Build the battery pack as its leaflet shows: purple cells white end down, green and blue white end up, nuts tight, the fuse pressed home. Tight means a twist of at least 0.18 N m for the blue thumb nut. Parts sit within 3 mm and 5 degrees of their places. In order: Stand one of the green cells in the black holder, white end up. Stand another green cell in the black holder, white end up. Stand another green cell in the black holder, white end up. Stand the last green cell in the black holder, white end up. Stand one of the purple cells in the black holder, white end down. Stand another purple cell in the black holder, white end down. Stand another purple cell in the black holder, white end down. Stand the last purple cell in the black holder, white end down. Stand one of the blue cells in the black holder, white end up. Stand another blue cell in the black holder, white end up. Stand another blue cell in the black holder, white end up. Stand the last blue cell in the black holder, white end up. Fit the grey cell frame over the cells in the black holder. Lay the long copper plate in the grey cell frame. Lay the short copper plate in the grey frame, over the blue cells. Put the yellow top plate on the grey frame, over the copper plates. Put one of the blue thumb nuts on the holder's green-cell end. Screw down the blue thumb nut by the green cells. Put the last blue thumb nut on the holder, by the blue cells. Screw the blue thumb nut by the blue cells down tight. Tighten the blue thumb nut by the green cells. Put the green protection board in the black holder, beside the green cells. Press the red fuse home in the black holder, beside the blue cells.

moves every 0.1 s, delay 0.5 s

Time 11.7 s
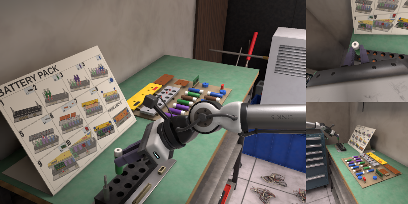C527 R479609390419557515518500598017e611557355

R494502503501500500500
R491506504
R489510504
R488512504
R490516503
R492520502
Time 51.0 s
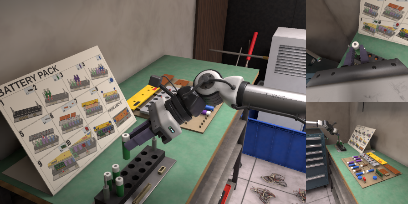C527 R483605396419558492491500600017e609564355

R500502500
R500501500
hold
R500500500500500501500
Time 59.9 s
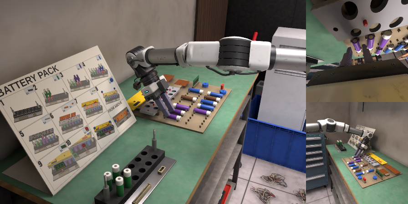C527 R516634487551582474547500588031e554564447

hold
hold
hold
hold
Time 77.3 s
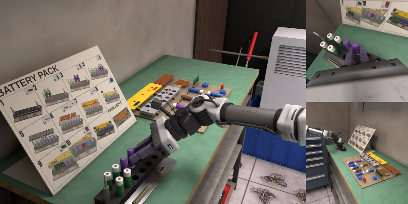C527 R485627415419558492490500600017e598569361

R500500500500500500500
hold
hold
hold
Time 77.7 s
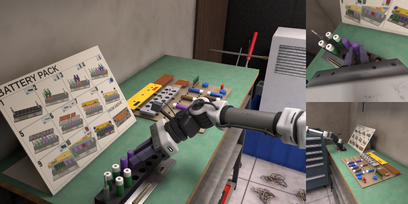C527 R485628415418557492490500600017e598570361

R500500500500500500510
R500500500500500500507
hold
hold
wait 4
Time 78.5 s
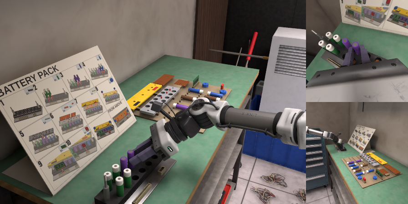C527 R485628415418557492490500600027e598570361

R500499500
R501496500
R503487500
R505477501
R507466501e506472498
R509459503499501499500
R510459505497503499500
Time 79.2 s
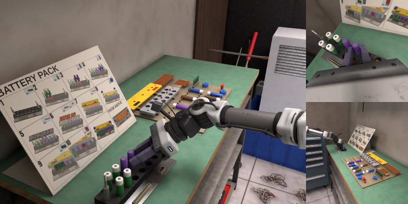C527 R485628415418557492490500600024e598570361

R510466509494505498500
R510478518488511497500
R510489527482517495500
R512499535475523493500e488472515
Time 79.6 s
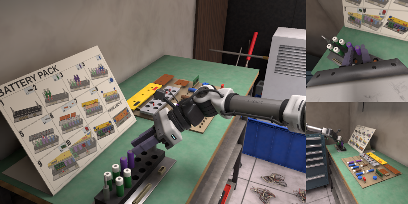C527 R487617415418557492490500600024e600564360

R514504540470528493507e485479516
R516507543468532493500e484493513
R517508542467533494500e484504509
R517508542467534494500e483501511
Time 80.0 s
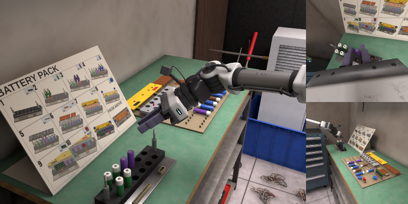C527 R491605420420559494502513599024e602550361

R517508542468535495500e482497515
R518508542468536496500e482499515
R519509541469537497500e481505515
R519509541469538498500e481500517
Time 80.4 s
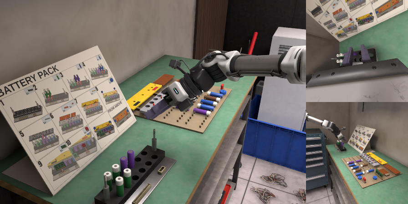C527 R497606436424565500542549577024e596542367

R518509541470538498500e481499518
R519509541470539499500e480505518
R519509541471540500500e482498519
R519509540472541502500e482500521
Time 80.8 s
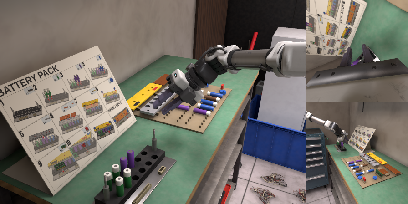C527 R505610453429570506570569519031e589542373

R519509540473541503500e482499523
R519510540474541503500e482505521
R519510540474541504500e483495526
R518509539476541504500e483501526
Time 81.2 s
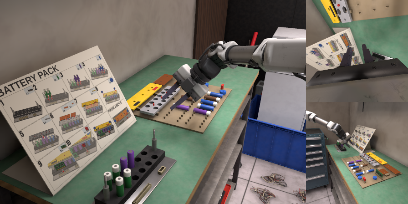C527 R513614470435575512562561451031e581543380

R517508538478539505500e484501526
R515510532482534505500e487500525
R512512526486527505500
R507515516491517503500
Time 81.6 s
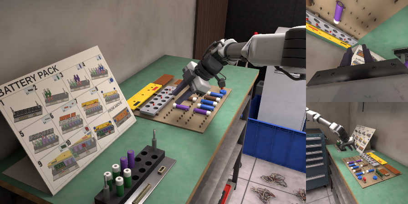C527 R521617486441579520517535408031e574543389

R504518509495510501500
R501519503
R500516501
R500510500
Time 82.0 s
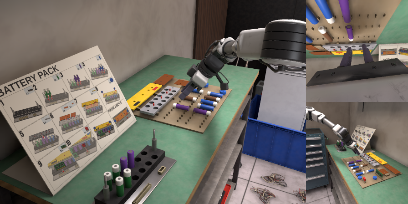C527 R528622500447581525465506407031e567543400

R500505500
hold
hold
hold
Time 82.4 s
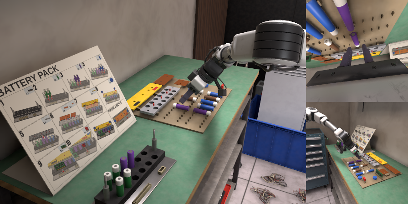C527 R529629504449582527453500412031e564544405

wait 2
R500501500
R500503500
R501507500
R501510500
R500512500
R500511500
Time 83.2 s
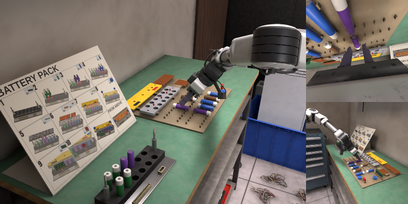C527 R529631504449582527453500412031e564546405

R500508501
R500504501
R500502500
hold
